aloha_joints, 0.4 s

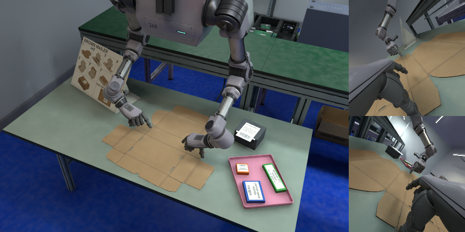R joints -40 10 106 66 -69 -105, 98 -154 38, 3 27 -96, 10 96 27, 68, tips 8 -9 123, 26 104 124, 5 43 74, -11 40 66, -27 38 59. L joints -32 6 104 57 -82 -107, 127 150 36, -2 -24 -97, 10 97 -24, 70, tips 16 11 122, 26 -104 124, 5 -43 74, -11 -40 67, -27 -38 59. Torso joints 657. Base. Camera 1083 508 1112, -69 -33 -65, -44 90 1
[-0.551, 0.111, 1.808, 0.993, -1.431, -1.865, 0.73, 0.016, 0.011, 0.122, 0.026, -0.104, 0.124, 0.005, -0.043, 0.074, -0.011, -0.040, 0.067, -0.027, -0.038, 0.059, -0.693, 0.174, 1.846, 1.150, -1.206, -1.832, 0.71, 0.008, -0.009, 0.123, 0.026, 0.104, 0.124, 0.005, 0.043, 0.074, -0.011, 0.040, 0.066, -0.027, 0.038, 0.059, 0.657, 0.000, 0.000, 0.000]

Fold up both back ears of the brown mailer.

[-0.559, 0.119, 1.822, 1.002, -1.434, -1.859, 0.74, 0.015, 0.013, 0.123, 0.026, -0.104, 0.124, 0.005, -0.043, 0.075, -0.011, -0.040, 0.067, -0.027, -0.037, 0.060, -0.703, 0.184, 1.861, 1.162, -1.207, -1.830, 0.74, 0.015, -0.013, 0.123, 0.026, 0.104, 0.124, 0.005, 0.043, 0.075, -0.011, 0.040, 0.066, -0.027, 0.037, 0.060, 0.657, 0.000, 0.000, 0.000]
